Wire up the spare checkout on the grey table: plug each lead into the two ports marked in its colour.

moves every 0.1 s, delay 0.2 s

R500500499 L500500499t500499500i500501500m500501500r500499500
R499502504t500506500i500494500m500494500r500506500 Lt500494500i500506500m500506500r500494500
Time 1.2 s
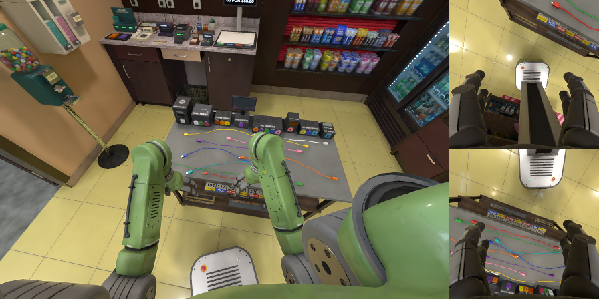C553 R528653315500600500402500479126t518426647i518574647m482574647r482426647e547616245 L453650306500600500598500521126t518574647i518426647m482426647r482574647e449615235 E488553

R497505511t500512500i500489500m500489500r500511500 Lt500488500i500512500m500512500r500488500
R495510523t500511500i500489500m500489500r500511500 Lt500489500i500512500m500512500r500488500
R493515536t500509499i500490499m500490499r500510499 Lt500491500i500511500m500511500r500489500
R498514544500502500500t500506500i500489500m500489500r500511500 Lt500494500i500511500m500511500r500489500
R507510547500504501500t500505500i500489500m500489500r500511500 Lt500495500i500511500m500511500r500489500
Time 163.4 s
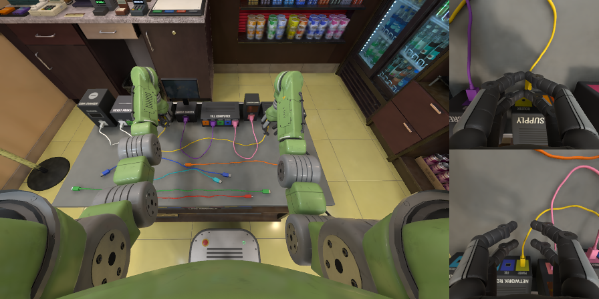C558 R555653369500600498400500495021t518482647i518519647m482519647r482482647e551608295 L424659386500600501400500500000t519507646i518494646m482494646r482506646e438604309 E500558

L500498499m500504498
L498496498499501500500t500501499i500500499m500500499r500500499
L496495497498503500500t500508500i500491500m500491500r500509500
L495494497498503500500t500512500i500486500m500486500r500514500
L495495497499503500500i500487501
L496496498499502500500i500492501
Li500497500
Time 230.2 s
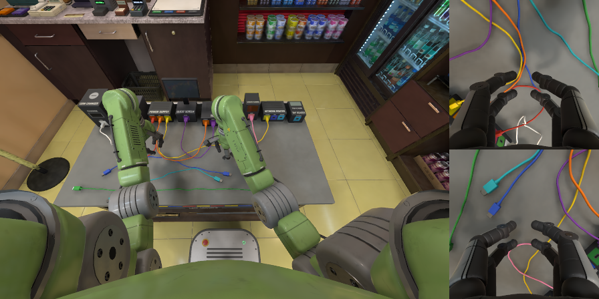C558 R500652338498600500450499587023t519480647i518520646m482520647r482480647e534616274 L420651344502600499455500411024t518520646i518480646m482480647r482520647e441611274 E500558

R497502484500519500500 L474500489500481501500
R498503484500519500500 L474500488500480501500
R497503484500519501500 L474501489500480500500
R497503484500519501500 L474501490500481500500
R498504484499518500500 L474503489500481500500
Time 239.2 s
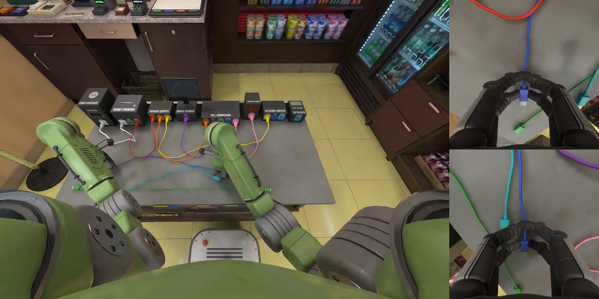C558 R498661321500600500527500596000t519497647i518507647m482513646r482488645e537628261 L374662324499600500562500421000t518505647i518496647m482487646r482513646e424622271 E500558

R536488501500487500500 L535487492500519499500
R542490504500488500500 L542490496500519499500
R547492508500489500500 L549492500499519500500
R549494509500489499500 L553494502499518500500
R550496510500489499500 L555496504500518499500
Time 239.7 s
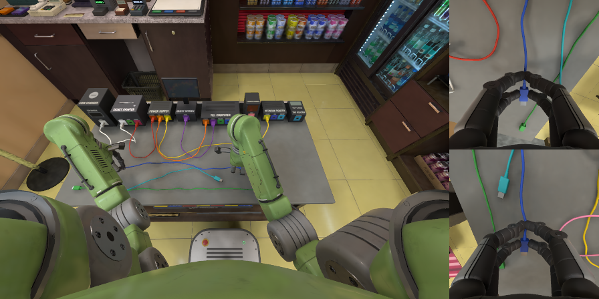C558 R515654322499600500505500600000t519497647i518507647m482513646r482488645e543620256 L391654321499600501533501406000t518505647i518496647m482487646r482513646e434619264 E500558

R549497511500489499500 L555496506500517499500
R545496512500489500500e506488503 L555496508500517499500
R541496514500489499500 L554497509500517499500
R538496516501488499500 L553497511500518499500
R535497516501487499500 L553497512499518499500
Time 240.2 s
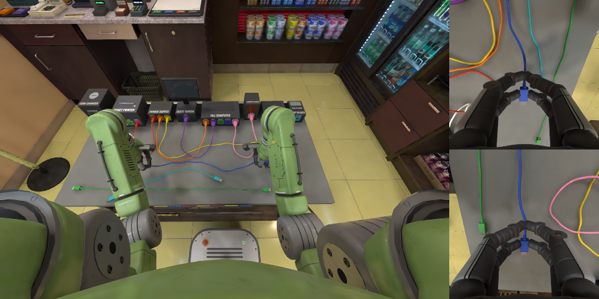C558 R540653328499600500485500599000t519497647i518507647m482513646r482488645e547617256 L419653324499600500502501400000t518505647i518496647m482487646r482513646e444618257 E500558

R531495517501486500500 L552495514500518499500
R528495518500485500500e506496520 L551496515500518499500
R526495519500485499500e507498522 L550496516500518499500
R524496519501485499500 L550495517500518499500
R521496520501484500500 L549495518501519499500
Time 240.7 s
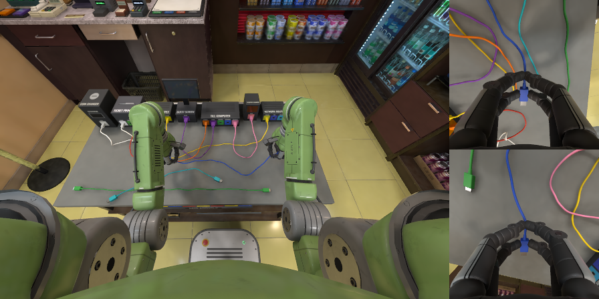C558 R556652337499600499461500592000t519497647i518507647m482513646r482488645e550613263 L446652331499600500470500405000t518505647i518496647m482487646r482513646e449617259 E500558

R520496520501483500500 L548496519501519499500
R517496520500483499500 L545497519500519499500
R515497521500483499500 L543497520500519499500
R511498522501483500500e506490520 L540499520501519500500
R509500522501483500500 L537500521501519500500
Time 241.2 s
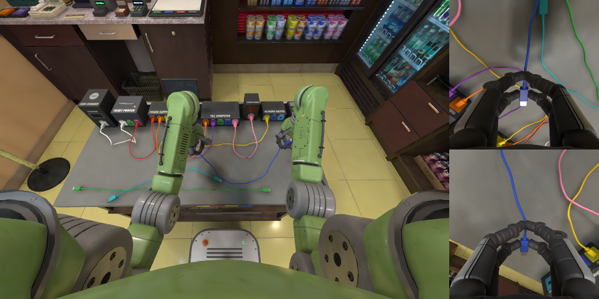C558 R567650348500600499436500577000t519497647i518507647m482513646r482488645e554609274 L471650341499600499440499420000t518505647i518496647m482487646r482513646e455614269 E500558

R506501521501482500500 L534501522501519499500
R503502521501482499500 L531502522501519499500
R499504522501482499500 L527504523501519499500
R495505522501481500500 L524505523501519499500
R493506522501481500500 L521506524501519499500
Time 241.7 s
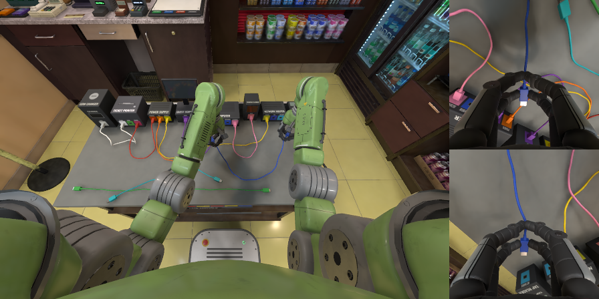C558 R570651360500600500415500552000t519497647i518507647m482513646r482488645e556605285 L489651352499600500416499445000t518505647i518496647m482487646r482513646e464612282 E500558

R491507522501481500500 L518507524501518500500
R490508523501481500500 L516509525501518500500
R491508523502482500500 L515510525501519499500
R493510523502483500500 L512511525501518499500
R494511521501484500500 L509511523502516499500
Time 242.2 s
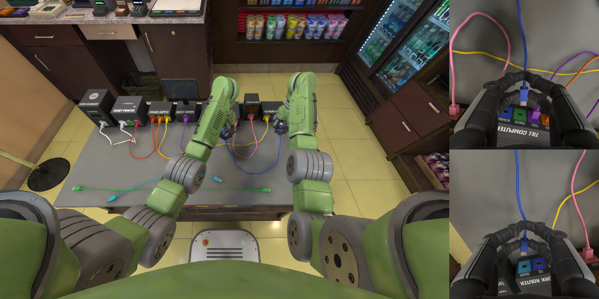C558 R567655372500600500402500520000t519497647i518507647m482513646r482488645e556603295 L500655365499600500403499476000t518505647i518496647m482487646r482513646e471609294 E500558

R496509515501489500500 L504509517502512499500
R498505508501494500500 L500506510501507499500
R499502502501497500500 L497503504501503500500
R500500500 L497501501501502500500
R500500499
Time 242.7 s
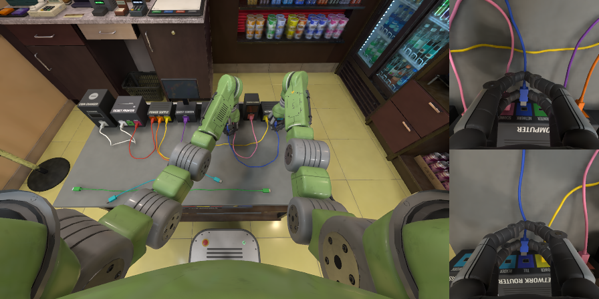C558 R565660381499600501400499500000t519497647i518507647m482513646r482488645e556601303 L504660374500600501400500498000t518505647i518496647m482487646r482513646e475606301 E500558

hold
hold
R499499499 L499500499
R499499499
hold
hold
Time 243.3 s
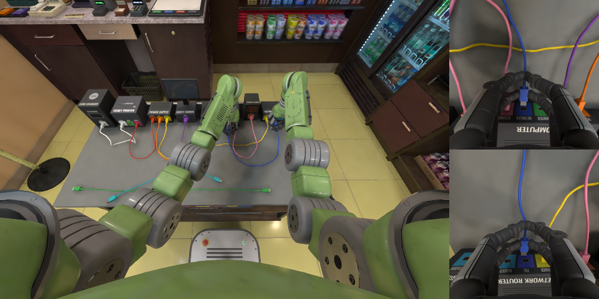C558 R565661381499600501400499499000t519497647i518507647m482513646r482488645e556601303 L504660374500600501400500499000t518505647i518496647m482487646r482513646e474606302 E500558

L499499499
hold
R498499499 L497499499
hold
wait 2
R500499500502496501500 L499499502496499500500
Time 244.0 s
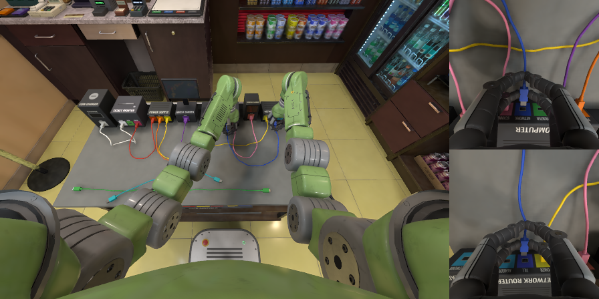C558 R565661381499600501400499500000t519497647i518507647m482513646r482488645e556601303 L503660374500600501400500499000t518505647i518496647m482487646r482513646e474606302 E500558

R500499503503493502500 L499498505493498500500
R500499505503493502500 L499497507493498500500
R500499506 L499499506496499500500
R499499504501498500500 L499499504
R499498503 L498498502
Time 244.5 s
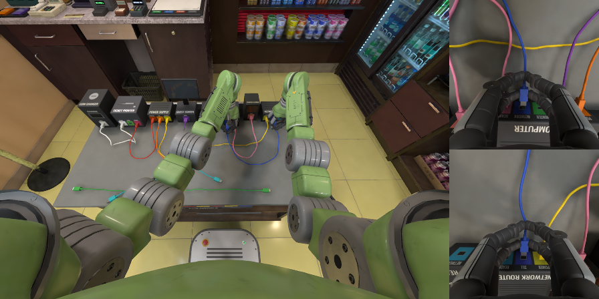C558 R565661383497600504400497492000t519497647i518507647m482513646r482488645e556601303 L503660377499600493400499497000t518505647i518496647m482487646r482513646e475600308 E500558

R499498502 L498498502
R499498503 L499499503
R499498504 L499499505
R499499505 L498498506
R499499506 L498498508
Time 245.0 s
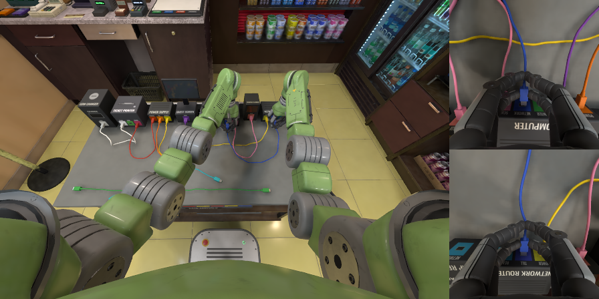C558 R565660386497600505400498491000t519497647i518507647m482513646r482487645e557600306 L503660379500600492400499497000t518505647i518496647m482488646r482513646e476597311 E500558

R498499506 L498498509
R499499506 L498497510
R499498506 L498496509
R499498506 L497496510
R499498506 L497496511
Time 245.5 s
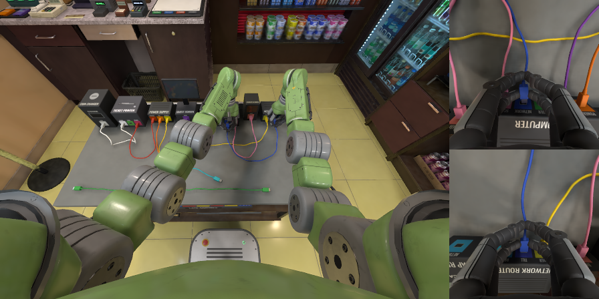C558 R565660389497600504400497491000t519497647i518507647m482513646r482487645e557598309 L504660381500600491400499497000t518505647i518496647m482488646r482513646e476594314 E500558

R499497507 L497496511
R499497509 L497495513
R499496510 L496495513
R499495511 L497495511
hold
